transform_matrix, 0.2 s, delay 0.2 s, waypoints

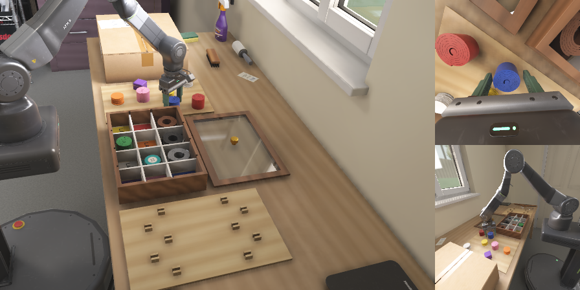R 585 197 37, 0 0 -100, -78 -62 0, 68. Base. Camera 290 -1059 853, 29 73 -62, 95 -31 8
matrix: 0.620 -0.785 0.000 0.585 -0.785 -0.620 0.000 0.197 0.000 0.000 -1.000 0.037; gripper: 0.068
base: 0.000 0.000 0.000

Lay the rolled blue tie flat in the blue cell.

matrix: 0.619 -0.786 -0.002 0.586 -0.786 -0.619 -0.003 0.197 0.001 0.003 -1.000 0.037; gripper: 0.044
